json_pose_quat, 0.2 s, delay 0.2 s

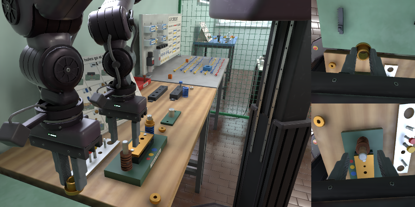R 408 72 116, 0 0 -100, 85 -52 0, 52. L 509 238 147, 0 0 -100, 85 -52 0, 23. Base. Camera 422 571 427, -17 -90 -39, -98 19 0
{"right": {"position": [0.408, 0.072, 0.116], "rotation": [0.001, 0.872, 0.489, -0.002], "gripper": 0.052}, "left": {"position": [0.509, 0.238, 0.147], "rotation": [0.002, 0.873, 0.487, 0.000], "gripper": 0.023}, "base": [0.000, 0.000, 0.000]}

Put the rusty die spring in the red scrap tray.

{"right": {"position": [0.407, 0.073, 0.072]}, "left": {"gripper": 0.000}}
